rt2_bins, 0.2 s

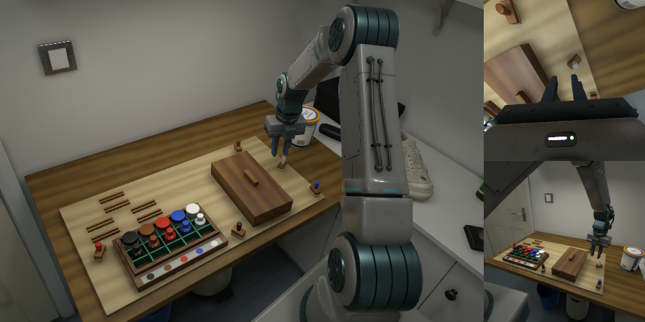R 509 -319 99, 0 1 -100, -45 -89 0, 26. Base. Camera -8 389 787, 52 -55 -65, -67 -74 9

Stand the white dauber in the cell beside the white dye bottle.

0 129 111 121 128 128 129 195 128 128 128
